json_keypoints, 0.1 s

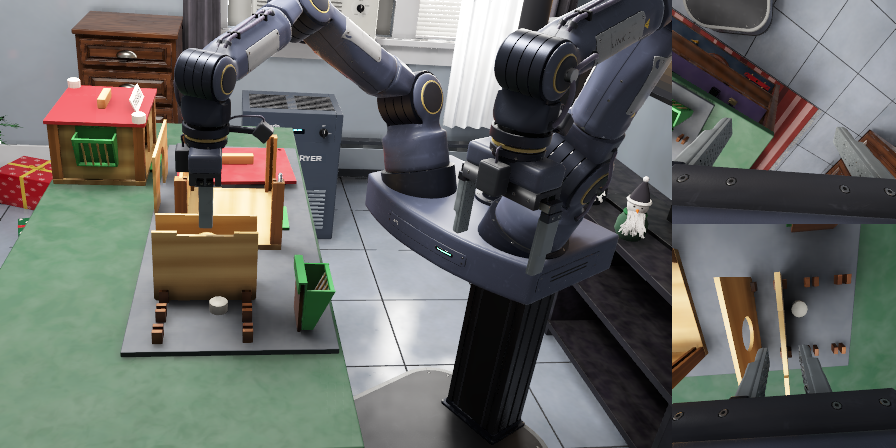R 606 -70 171, 0 1 -100, 48 88 1, 32. L 419 343 274, 0 0 -100, 0 100 0, 110. Base. Camera 1052 793 660, -57 -69 -45, -80 60 8
{"right": {"points": [605.9, -70.8, 290.9, 593.9, -92.8, 170.7, 618.9, -47.6, 171.1]}, "left": {"points": [419.2, 343.3, 393.6, 418.9, 408.2, 273.6, 418.9, 278.2, 273.6]}, "base": [0.0, 0.0, 0.000]}

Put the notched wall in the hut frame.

{"right": {"points": [605.7, -70.9, 284.2, 593.7, -92.9, 164.0, 618.8, -47.7, 164.4]}, "left": {"points": [419.4, 343.6, 393.4, 419.2, 408.5, 273.4, 419.2, 278.5, 273.4]}}
